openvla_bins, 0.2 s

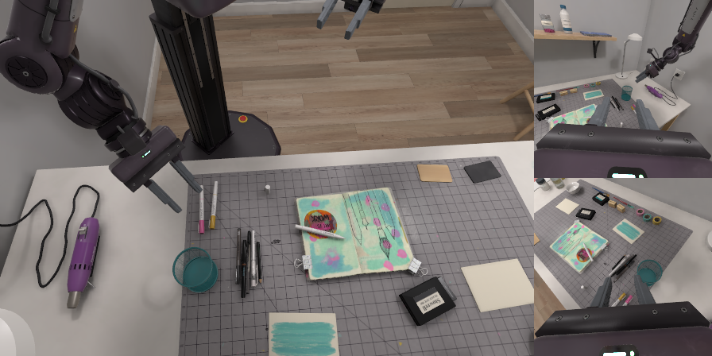R -149 33 523, 50 70 50, -66 69 -31, 40. L 126 -280 527, -49 86 -14, -87 -46 20, 45. Camera 718, 1 -47 -88

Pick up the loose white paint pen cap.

162 135 145 128 115 114 92 115 155 149 143 130 117 106
